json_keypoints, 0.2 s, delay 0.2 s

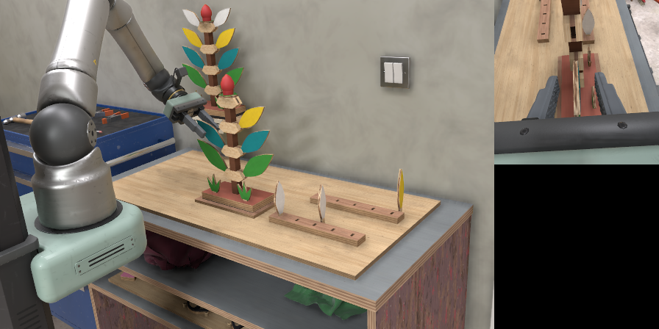R 517 111 199, 0 -83 -56, -100 0 1, 42. Base. Camera -467 -902 593, 70 63 -33, 65 -76 -8
{"arm": {"points": [517.3, 210.6, 267.0, 547.9, 111.4, 199.3, 485.7, 111.4, 199.7]}, "base": [0.0, 0.0, 0.000]}

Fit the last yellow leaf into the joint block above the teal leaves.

{"arm": {"points": [517.1, 216.2, 271.6, 547.9, 117.2, 203.7, 485.7, 117.1, 204.1]}, "base": [0.0, 0.2, 0.001]}
